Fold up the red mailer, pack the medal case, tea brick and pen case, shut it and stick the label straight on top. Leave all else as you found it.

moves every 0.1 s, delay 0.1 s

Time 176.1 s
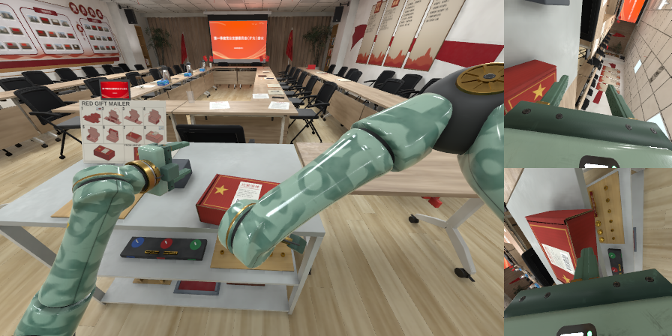C535 R507598324506579561493561421000e562514300 L457562358529526592508403525070e414601266 E499535

R500514509
R502505513
R504500515
R504499515
R503499515
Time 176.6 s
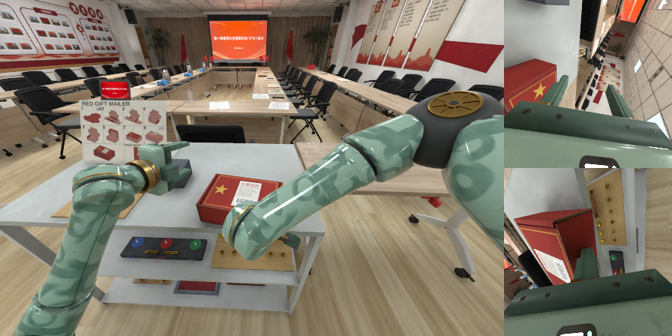C535 R507602330506579561493561421000e564518302 L457562358529526592508403524070e414601266 E499535

R502499515
R503499515
R504496512
R507482497
R512466483
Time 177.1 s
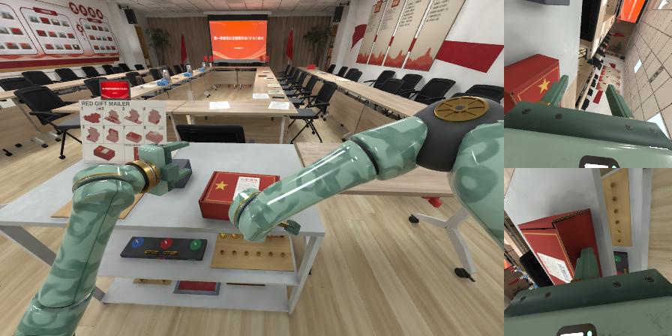C535 R510600335506579561493561421000e568518301 L457562358529526592508403525070e414601265 E499535

R522459482498500500500
R531459490495501500531
R536459496492502501500
R537459496491503501540
R537459495491503500539
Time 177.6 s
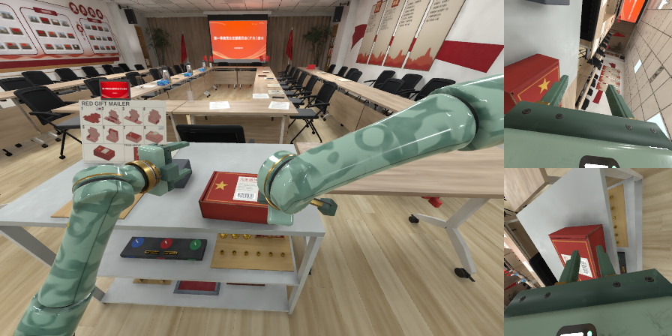C535 R525579330506585553490553416052e588504292 L457562358529526592508403524070e414601265 E499535

R534461496492503500500
R522475497
R509490498498501500500
hold
R500499500
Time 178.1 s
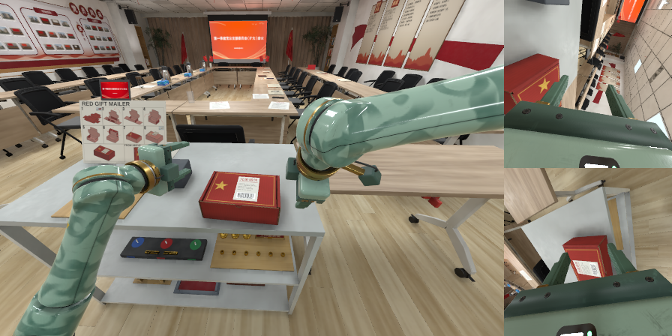C535 R534568329507588546488547413070e598500285 L457562358529526592508403525070e414601266 E499535

hold
hold
hold
hold
hold
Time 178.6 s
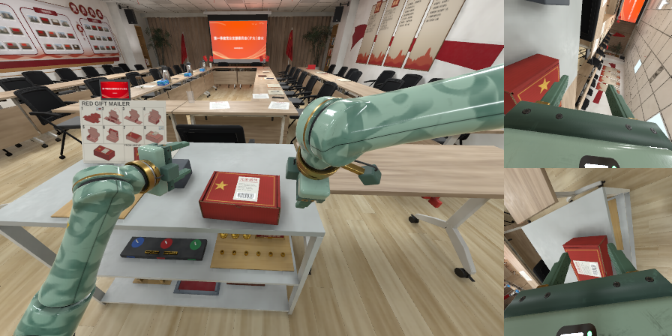C535 R534568329507588546488547413070e598500285 L457562358529526592508403525070e414601266 E499535

hold
hold
hold
hold
hold
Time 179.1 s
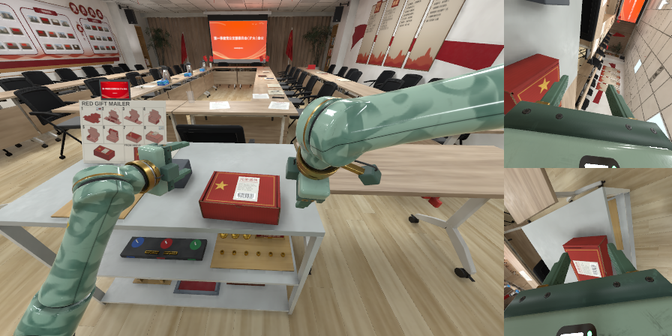C535 R534568329507588546488547413070e598500285 L457562358529526592508403525070e414601266 E499535

done
